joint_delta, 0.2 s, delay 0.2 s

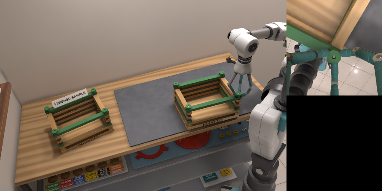R joints 93 74 -71 142 -75 102 15, 265 -234 174, 0 0 -100, -58 -81 0, 22, tips 0 -18 199, 15 10 199, -14 9 199. Torso joints 311. Base. Camera -151 800 1144, 55 -50 -66, -74 -67 -11

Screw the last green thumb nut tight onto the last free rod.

R505503493501497497848485t500525491i472483487m526481487 B500500500
